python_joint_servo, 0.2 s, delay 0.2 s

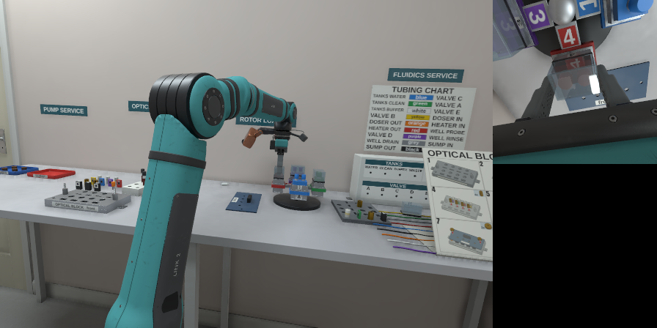R joints 36 9 83 0 88 -109, 619 -406 135, 0 0 -100, -96 29 1, 57. Base. Camera -320 -126 312, 97 -15 -17, -14 -99 5
arm.servo_j([0.629, 0.159, 1.455, 0.001, 1.530, -1.903])
arm.gripper.move(0.057)
base.move(0.000, 0.000, 0.000)

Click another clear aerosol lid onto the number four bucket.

arm.servo_j([0.630, 0.157, 1.439, 0.003, 1.548, -1.903])
arm.gripper.move(0.047)
